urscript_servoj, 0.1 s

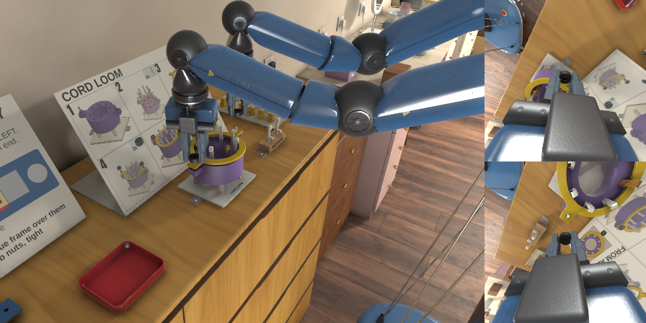R joints -17 56 56 0 -112 -101, 683 -28 1184, 0 0 -100, 88 47 0, 24. L joints -2 59 50 0 -109 100, 722 191 1183, -1 0 -100, 99 14 -1, 22. Torso joints 831. Camera 464 869 1676, 18 -80 -58, -97 -23 2
servoj([-0.3025, 0.9774, 0.9761, -0.0021, -1.9489, -1.7609]) # right
rq_move(191) # right
servoj([-0.0390, 1.0307, 0.8644, 0.0009, -1.9006, 1.7496]) # left
rq_move(194) # left
set_torso([0.831])

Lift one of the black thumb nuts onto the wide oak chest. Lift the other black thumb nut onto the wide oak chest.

servoj([-0.2880, 0.9721, 0.9818, -0.0036, -1.9508, -1.4358]) # right
rq_move(217) # right
servoj([-0.0224, 1.0099, 0.9014, -0.0007, -1.9175, 1.4096]) # left
rq_move(216) # left
